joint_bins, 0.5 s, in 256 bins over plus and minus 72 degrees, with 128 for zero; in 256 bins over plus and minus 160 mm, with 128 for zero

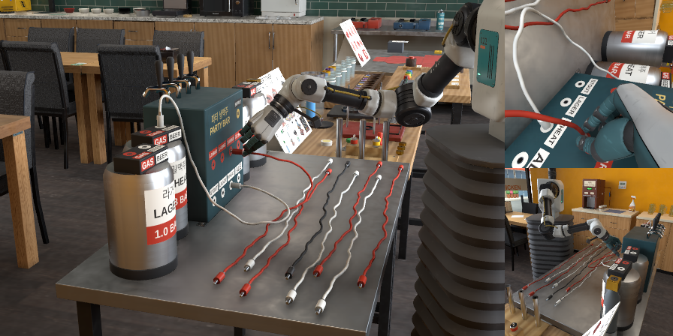R joints 10 45 99 59 -58 -83, 534 -436 147, 60 -36 -71, 35 92 -16, 0, tips 16 35 125, 17 53 126, 6 43 73, -10 40 65, -22 39 59. Torso joints 360. Base. Camera 667 1258 630, -8 -95 -30, -100 9 0

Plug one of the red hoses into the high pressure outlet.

129 127 128 127 127 128 0 129 134 126 129 123 126 128 128 124 128 128 125 129 129 125 128 128 128 128
